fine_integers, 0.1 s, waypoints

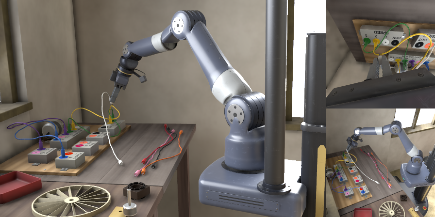R 702 -191 157, 47 7 -88, -54 81 -23, 10. Base. Camera -314 1203 458, 48 -86 -20, -88 -48 -4
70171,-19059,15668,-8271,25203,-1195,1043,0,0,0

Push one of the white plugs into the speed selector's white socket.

71444,-17775,10626,-4382,24712,933,43,66,-5,11
